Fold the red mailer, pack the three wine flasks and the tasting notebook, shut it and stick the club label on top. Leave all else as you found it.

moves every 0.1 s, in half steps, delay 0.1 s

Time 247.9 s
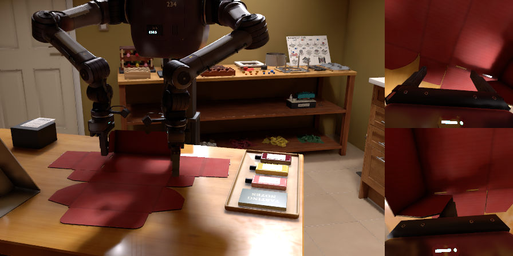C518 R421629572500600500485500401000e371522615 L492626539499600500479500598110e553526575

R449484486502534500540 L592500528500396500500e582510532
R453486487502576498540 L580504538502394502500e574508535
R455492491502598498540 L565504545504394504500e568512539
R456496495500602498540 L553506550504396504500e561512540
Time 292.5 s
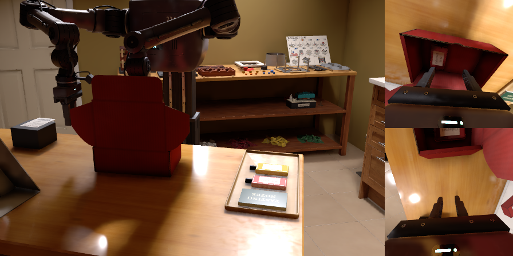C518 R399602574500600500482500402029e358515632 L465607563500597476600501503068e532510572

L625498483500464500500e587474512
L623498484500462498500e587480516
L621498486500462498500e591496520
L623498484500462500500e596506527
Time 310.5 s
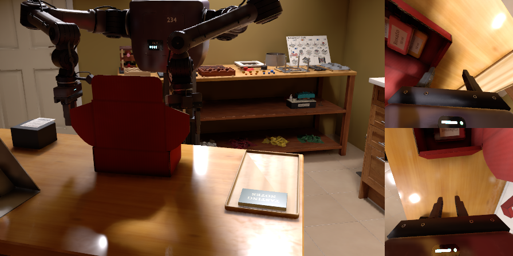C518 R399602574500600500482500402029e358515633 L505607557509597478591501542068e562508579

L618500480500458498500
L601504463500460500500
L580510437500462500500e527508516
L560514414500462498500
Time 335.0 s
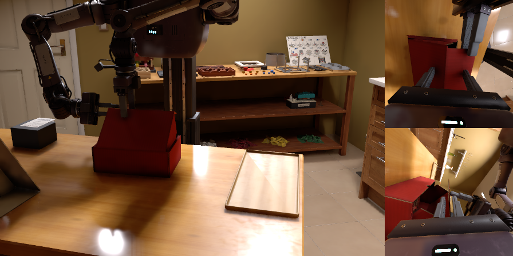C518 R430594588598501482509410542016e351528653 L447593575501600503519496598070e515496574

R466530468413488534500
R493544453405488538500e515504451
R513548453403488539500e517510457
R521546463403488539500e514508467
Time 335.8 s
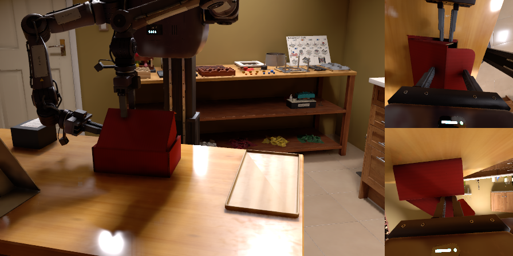C518 R429610574596522482518502598016e356530640 L447593575501600503519497598070e516496574

hold
hold
L501516490486500503500
R500528506 L499528482472500506500
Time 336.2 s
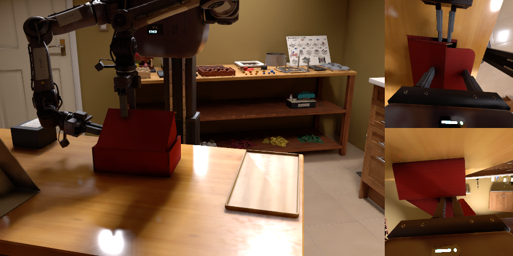C518 R429610574596521482518501598016e356532640 L447594575500600499519501598070e515496574

L498530476478500504500
L496528472
L494526468502500500500
L494524468508500499500
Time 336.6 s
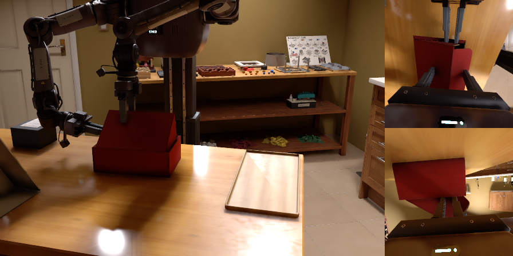C518 R429610574596521482518501598016e356532640 L446599571498599490519510598070e514499574

L496520474508500499500
L499516482
L500518494490500503500
L504522502476500504500e496496502
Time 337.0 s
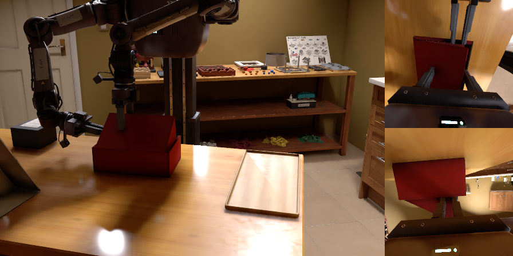C518 R429610574596520482518501598016e356532640 L446603567499600493519507598071e513502574

L503522508470500506500
L505516514472500506500
L508506533490500503500
R497524508 L511500549512500497500
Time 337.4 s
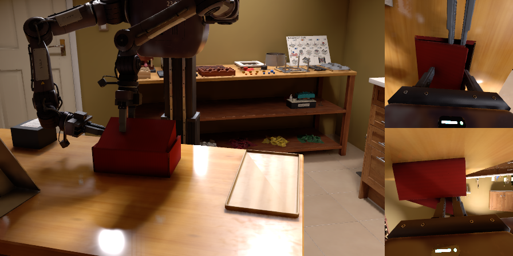C518 R429610574596520482518501598016e356532640 L446607570495596474518527595071e511501574

R491502509 L511508543526502494500
R477478512508504507530 L508520527530502494500
R448454528523520490500 L505522514530500494500
R426444553538536471500 L501518510524500496500
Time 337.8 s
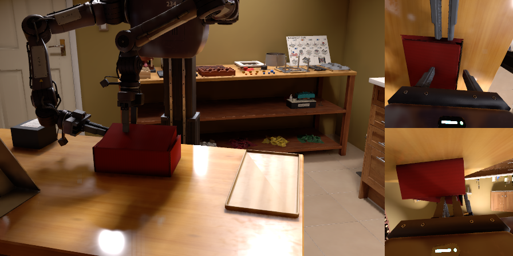C518 R425607575595522480521496598016e352527648 L447609576498600491519509598070e513505573

R424458587545544463500 L501516510514500497500
R434474610545544461500 L501512508
R446482619545544461500
R452486619547544461500 L504498500500500500460
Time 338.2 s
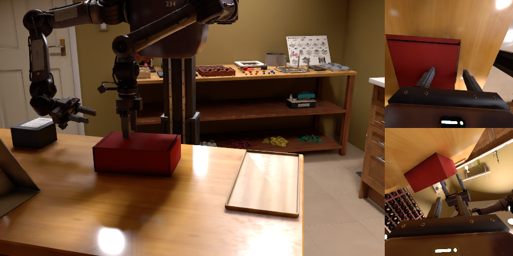C518 R408599598587507451546452574046e348523675 L447612577500600500519500598070e512507573

R452488619547544461500 L506478500500500500460e498486502
R450488619545544461500 L508460495500500500460e508470501
R446488617545544461500 L526466468
R440492608545544459500 L546480439500500500460
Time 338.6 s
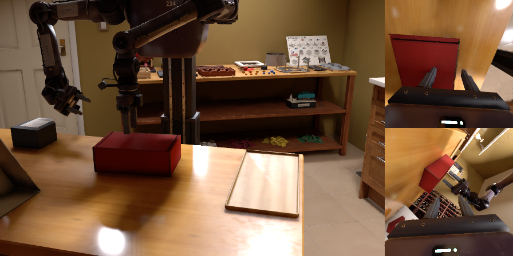C518 R395597624568507427546418535046e349514687 L450606574500600499519500598040e516502573

R422504583547548457500 L557488424502500500473
R402516557549550457500 L560492422
R389522544549550455500 L558490422
R381526540549550455500 L555488424e536488498
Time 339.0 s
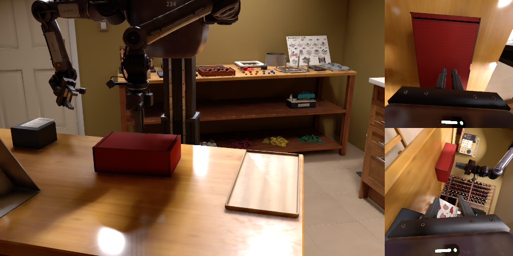C518 R378599637545519412526404493046e350512689 L461604559500600501519499598013e527500572

R379528540549550457500 L555488426e528488500
R389526536547546461500 L553490431e520488501
R432514523530530476500 L535494458e512496501
Le500500500
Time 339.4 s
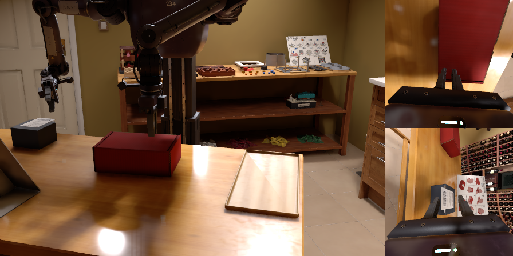C518 R352605644522541412487411455046e351505692 L472602543500600501519499598013e532498572

R500500502 L504500502
R502500502500500500500
hold
hold
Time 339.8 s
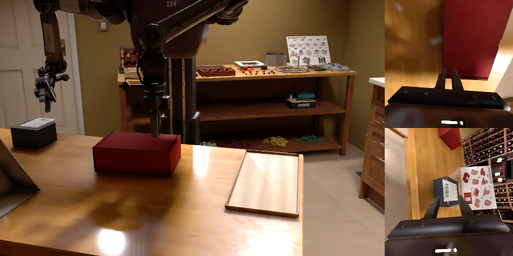C518 R352605644521542412486412455046e351504692 L472602543500600500519499598013e532498572

hold
hold
R506498500 L504498502
R506496502 L506498502
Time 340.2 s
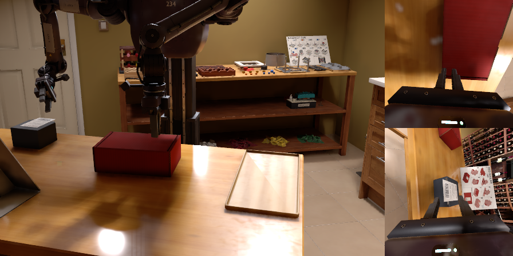C518 R352605644521542412486412455046e351504693 L472602543501600500519499598013e532498572

L506498502
R504498502
hold
hold
R510520471
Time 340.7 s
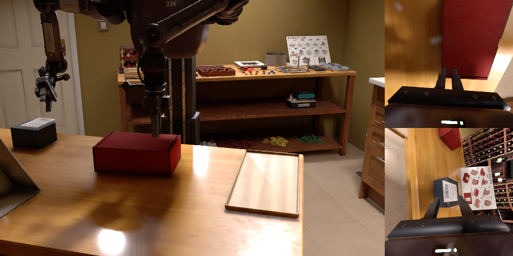C518 R352605644521542412486412455046e351504693 L473602543500600500519499598013e532498572

R518538443
R518534441
R513522455
R510512473
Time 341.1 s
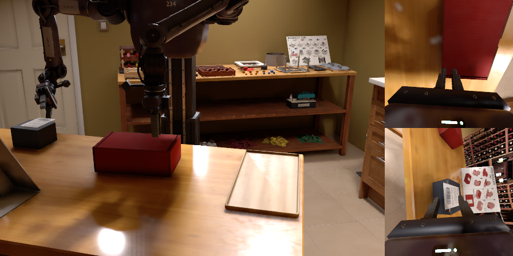C518 R355612634521542412486412455046e350509690 L473602543501600500519499598013e532498572

R507506486500500500460 L504498504
R504500494500500500460
R502498500500500500460
hold
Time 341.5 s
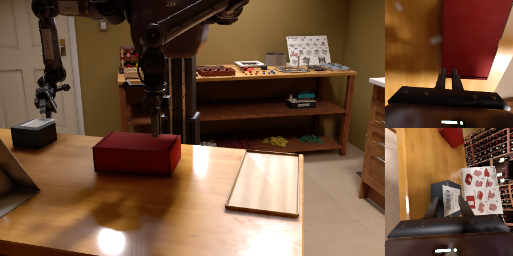C518 R356613630521542412486412455046e350510690 L473602543500600500519500598013e533497572

R502498502500500500460
hold
hold
hold
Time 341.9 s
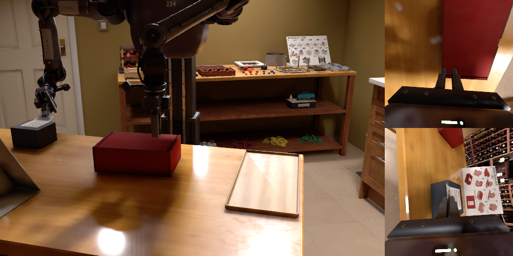C518 R356612630521541411486411456000e350510690 L473602543500600500519499598013e532497572

hold
R504498504
R504486504
R502464498
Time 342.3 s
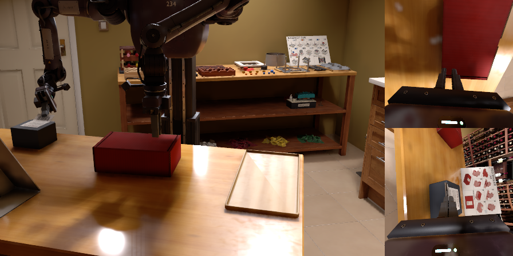C518 R356612630521541411486411456000e350508690 L473602543501600500519499598013e532498572

R500448494
R500436494
R509432489e524438530
R547448465500498500500e521452521
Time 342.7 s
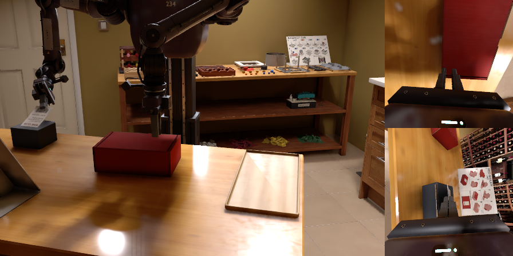C518 R356600628521542412486412455000e354494697 L473602543500600500519500598013e533497572

R588468442500496500500
R607478431500494500500
R609478431
R611482433500496500500
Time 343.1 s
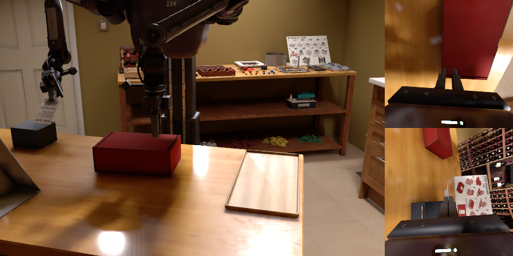C518 R377592613524542412487412455000e355491697 L473602543501600501519499598013e532498572

R611488433500494500500
R609494433
R609500431500496500500
R611502431500494500500
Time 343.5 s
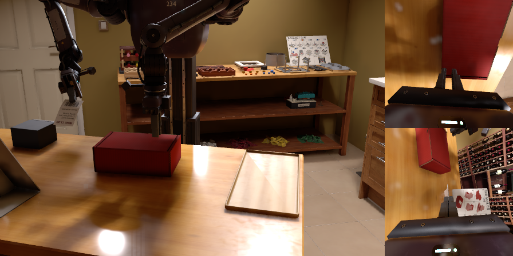C518 R399591600526542413488412454000e351503691 L473602543500600500519500598013e532497572

R611502431
R611502431500496500500
R611502433500496500500
R609502433500496502500e514608413
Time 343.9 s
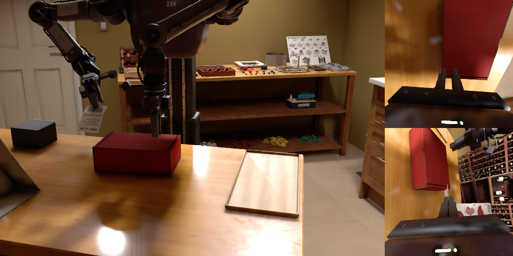C518 R426592582530542414490412454000e349527677 L473602543501600500519499598013e532497572

R611504433500494500500e527600402
R611502431500494500500
R603502437
R565500464500498500500
